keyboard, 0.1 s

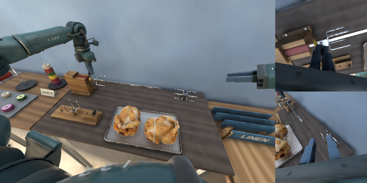R 388 250 367, -69 46 56, 64 0 77, 26. L -263 313 516, 0 100 1, 75 1 -66, 5. Base. Camera 476, 0 67 75, 100 0 0

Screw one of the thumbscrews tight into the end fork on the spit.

L> e12 x5
